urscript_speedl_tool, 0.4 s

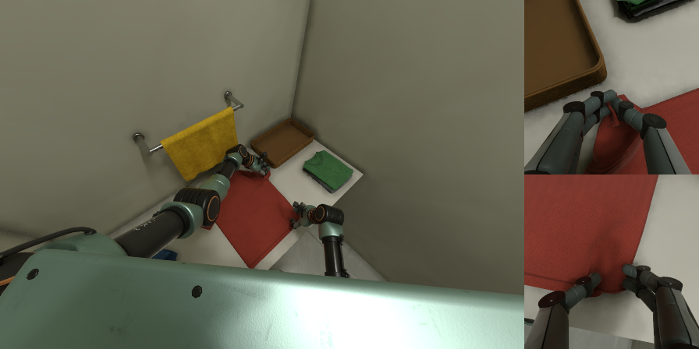R 150 768 274, -30 90 33, 53 -13 84, 30, tips 0 -24 145, 12 23 147, -12 23 147. L 20 753 516, 53 81 23, 29 8 -95, 0, tips 0 7 146, 12 -2 147, -12 -6 147. Base. Head 5 57. Camera 790, 0 84 54, 100 0 0

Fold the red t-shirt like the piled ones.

speedl(in_tool([0.001, 0.000, 0.005, 0.00, 0.00, 0.00]), a=5) # right
rq_move(195) # right
set_thumb([0.000, 0.000, 0.000]) # right
set_index([0.000, 0.000, 0.000]) # right
set_middle([0.000, 0.000, 0.000]) # right
speedl(in_tool([0.000, 0.000, 0.000, 0.00, 0.00, 0.00]), a=5) # left
rq_move(255) # left
set_thumb([0.000, 0.000, 0.000]) # left
set_index([0.000, 0.000, 0.000]) # left
set_middle([0.000, 0.000, 0.000]) # left
set_base([0.000, 0.000, 0.000])
set_head([0.00, 0.00])
